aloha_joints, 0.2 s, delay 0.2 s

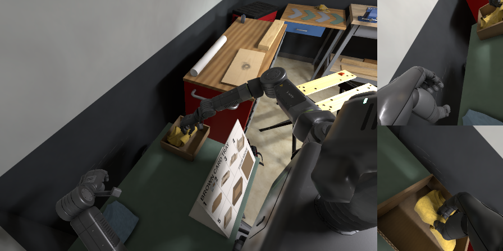R joints 83 51 -115 86 71 -26 26, 531 -272 885, -4 0 -100, 92 40 -4, 3, tips 17 42 122, 21 62 126, 4 60 124, -12 54 122, -27 57 109. L joints 39 19 -12 84 43 -79 -30, 588 205 989, 14 0 -99, -75 66 -10, 39, tips 15 -20 124, 21 -74 126, 4 -74 125, -12 -75 122, -27 -77 109. Torso joints 396. Base. Camera 135 215 1689, 41 -50 -76, -80 -60 -2
[0.673, 0.331, -0.202, 1.463, 0.744, -1.370, -0.525, 0.41, 0.015, -0.020, 0.124, 0.021, -0.074, 0.126, 0.004, -0.074, 0.125, -0.012, -0.075, 0.122, -0.027, -0.077, 0.109, 1.445, 0.889, -2.007, 1.501, 1.240, -0.450, 0.451, 0.03, 0.017, 0.042, 0.122, 0.021, 0.062, 0.126, 0.004, 0.060, 0.124, -0.012, 0.054, 0.122, -0.027, 0.057, 0.109, 0.396, 0.000, 0.000, 0.000]

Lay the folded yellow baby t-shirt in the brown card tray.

[0.673, 0.331, -0.202, 1.463, 0.744, -1.370, -0.526, 0.41, 0.015, -0.020, 0.124, 0.021, -0.074, 0.125, 0.004, -0.074, 0.125, -0.012, -0.075, 0.122, -0.027, -0.077, 0.109, 1.450, 0.897, -2.019, 1.517, 1.312, -0.500, 0.403, 0.00, 0.018, 0.063, 0.112, 0.020, 0.045, 0.119, 0.004, 0.053, 0.122, -0.012, 0.055, 0.122, -0.027, 0.057, 0.109, 0.396, 0.000, 0.000, 0.000]
